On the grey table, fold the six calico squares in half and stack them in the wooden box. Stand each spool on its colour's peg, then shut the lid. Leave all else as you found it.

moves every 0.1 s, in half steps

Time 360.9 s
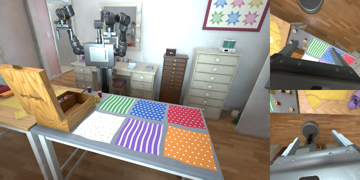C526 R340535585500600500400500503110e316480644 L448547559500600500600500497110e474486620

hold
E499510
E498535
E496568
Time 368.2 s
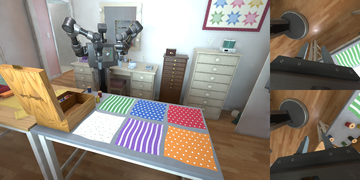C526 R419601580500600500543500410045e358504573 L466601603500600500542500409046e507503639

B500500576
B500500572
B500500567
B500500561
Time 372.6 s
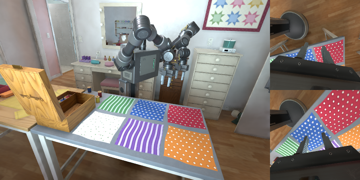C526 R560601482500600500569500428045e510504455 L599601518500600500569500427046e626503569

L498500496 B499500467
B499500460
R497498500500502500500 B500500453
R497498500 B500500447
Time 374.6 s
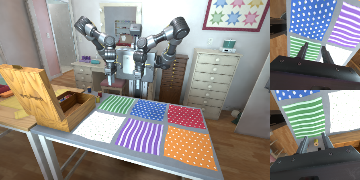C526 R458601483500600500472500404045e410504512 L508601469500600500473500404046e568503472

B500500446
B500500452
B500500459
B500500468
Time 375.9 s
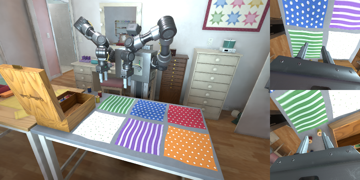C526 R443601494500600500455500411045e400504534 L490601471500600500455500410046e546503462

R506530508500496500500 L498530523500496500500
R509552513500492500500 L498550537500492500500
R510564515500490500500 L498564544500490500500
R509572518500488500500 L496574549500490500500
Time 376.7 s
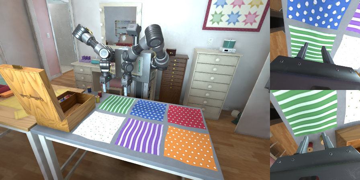C526 R446626500500600500468500405045e401518519 L489626486500600500468500405046e527516458

R502588504500492500500 L501588511500492500500
R500590500 L499590503
R500586500 L500586500
R501572502 L502572499
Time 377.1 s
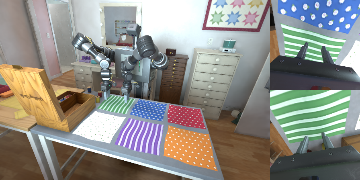C526 R446644500500600501472501404045e402533509 L489644488501600500472500404046e516531454

R501552502 L500552500
R500528500 L501528502
hold
hold
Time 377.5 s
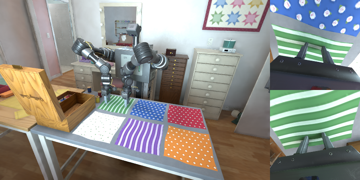C526 R446651500500600500472500404045e402540506 L489651488500600500472500404046e514538452

hold
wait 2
R501502502 L500502500
R501504502 L500504500
R500506500 L500504500
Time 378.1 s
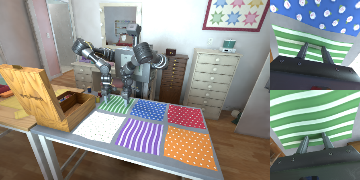C526 R446651500500600500471500404045e402540506 L489651488500600500471500404045e514538452

R500506500 L500506500
hold
hold
R500504500 L500504500
L500504500500500500500
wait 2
R500504500500500500493 L500504500500500500493
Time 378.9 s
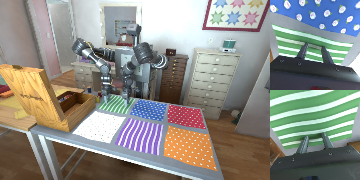C526 R446651500500600500471500404045e402540506 L489651488500600500472500404045e514538452

hold
R500504500500500500493
R500504500500500500493 L500504500500500500493
hold
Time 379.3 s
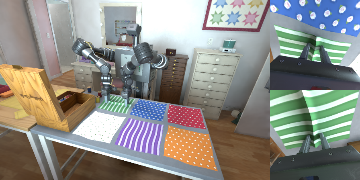C526 R447651500500600500471500404032e402540506 L489651488500600500472500404033e514538452

R500506500500500500493 L499506498500500500493
hold
R499504498500500500493 L499504498500500500493
hold
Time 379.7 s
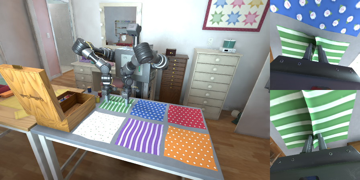C526 R447651500500600500472500404019e402540506 L489651488500600500471500404020e514538452

R499506498500500500493 L500506500500500500493
hold
R498504501500500500495 L500504500500500500494
hold
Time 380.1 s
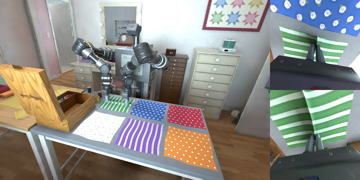C526 R447651500500600500472500404006e402540506 L489651488500600500471500404007e514538452

R499504498500500500497 L501504497500500500497
L501506497
L499506498500500500497
R499506498
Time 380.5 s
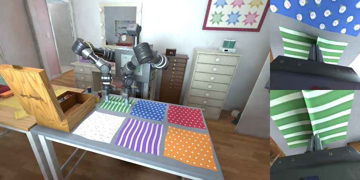C526 R447651501500600500472500404002e402540506 L489651488500600500471500404002e514538452

R499506498500500500497 L501504497
hold
hold
R498504496 L500506500
hold
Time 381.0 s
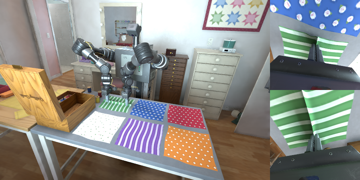C526 R447651501500600500472500404002e402540506 L489651488500600500472500404002e514538452

hold
hold
R499506498 L499504498
hold
hold
R499504498 L502506499
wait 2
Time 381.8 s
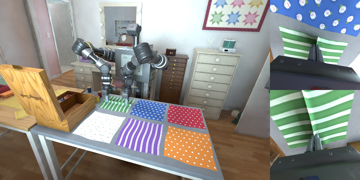C526 R447651501500600500472500404002e401540506 L489651488500600500471500404002e514538452

R499494498 L499496498
R499484498 L501486497
R499468498 L500468500
R500456500 L501456502
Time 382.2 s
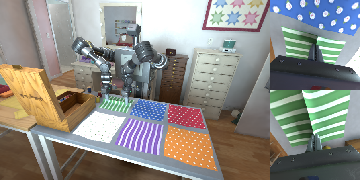C526 R446647500500600500472500404002e401537508 L489647488500600500471500404002e515536452

R498448501 L501450502
R499450503 L500450500
R500452500 L500450500
R500452500 L502452499
